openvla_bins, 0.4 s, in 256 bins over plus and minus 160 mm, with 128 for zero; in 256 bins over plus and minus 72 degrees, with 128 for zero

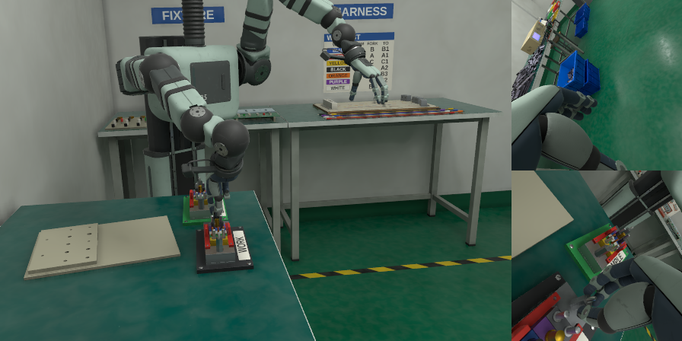R -82 87 1003, 2 96 27, -29 -26 92, 10, tips 12 30 104, 20 54 105, 5 51 105, -9 34 55. L 317 -206 1352, 2 96 28, -66 -19 73, 81, tips 13 10 103, 18 -89 104, 3 -89 105, -11 -90 102. Base. Camera 416, -3 -96 -27

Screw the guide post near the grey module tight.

127 129 128 129 213 152 0 129 138 123 127 123 126 128 123 126 128 128 127 127 128 127 128 128 128 255 128 128 128 128 128 128 128 128 128 128 128 128 128 128 128
